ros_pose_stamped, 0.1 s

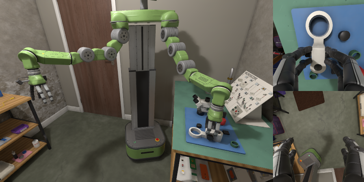R 432 -698 996, 15 2 -99, -58 -81 -11, 126, tips 18 -74 147, 18 74 147, -18 74 147, -18 -74 147. L 648 288 818, 0 0 -100, -88 48 0, 31, tips 18 23 146, 18 -24 146, -18 -24 146, -18 23 146. Base. Camera 1175 -187 1348, -90 9 -42, 11 99 -3
right_pose: {position: {x: 0.4321, y: -0.6978, z: 0.9964}, orientation: {x: -0.949, y: 0.307, z: -0.066, w: 0.034}}
right_gripper: {position: 0.1261}
right_thumb: {thumb_x: 0.0184, thumb_y: -0.0738, thumb_z: 0.1467}
right_index: {index_x: 0.0184, index_y: 0.0736, index_z: 0.1467}
right_middle: {middle_x: -0.0184, middle_y: 0.0736, middle_z: 0.1467}
right_ring: {ring_x: -0.0184, ring_y: -0.0736, ring_z: 0.1467}
left_pose: {position: {x: 0.6485, y: 0.2876, z: 0.8183}, orientation: {x: 0.512, y: -0.859, z: 0.001, w: 0.001}}
left_gripper: {position: 0.0309}
left_thumb: {thumb_x: 0.0184, thumb_y: 0.0232, thumb_z: 0.1457}
left_index: {index_x: 0.0184, index_y: -0.0238, index_z: 0.1460}
left_middle: {middle_x: -0.0184, middle_y: -0.0238, middle_z: 0.1458}
left_ring: {ring_x: -0.0184, ring_y: 0.0232, ring_z: 0.1459}
base: {forward: 0.0000, left: 0.0000, turn_left: 0.000}

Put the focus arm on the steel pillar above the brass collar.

right_pose: {position: {x: 0.4317, y: -0.6981, z: 0.9963}, orientation: {x: -0.949, y: 0.307, z: -0.066, w: 0.034}}
left_pose: {position: {x: 0.6389, y: 0.2964, z: 0.8445}, orientation: {x: 0.512, y: -0.859, z: 0.001, w: 0.000}}
left_gripper: {position: 0.0161}
left_thumb: {thumb_x: 0.0184, thumb_y: -0.0081, thumb_z: 0.1302}
left_index: {index_x: 0.0184, index_y: 0.0216, index_z: 0.1186}
left_middle: {middle_x: -0.0184, middle_y: 0.0211, middle_z: 0.1189}
left_ring: {ring_x: -0.0184, ring_y: -0.0215, ring_z: 0.1191}
